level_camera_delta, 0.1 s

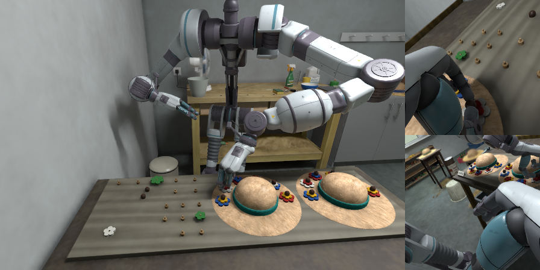R -85 339 1051, 58 62 53, 65 4 -76, 119, tips 21 -14 152, 30 130 154, 6 130 155. L 83 499 645, -13 99 3, 52 4 85, 3, tips 24 -40 133, 27 -72 136, 9 -56 79. Base. Camera 541, 0 41 91, 100 1 0

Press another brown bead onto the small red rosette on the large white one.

R500500500t500500500 L500503499500500500497t500495498i501506497m500500500 B500500500
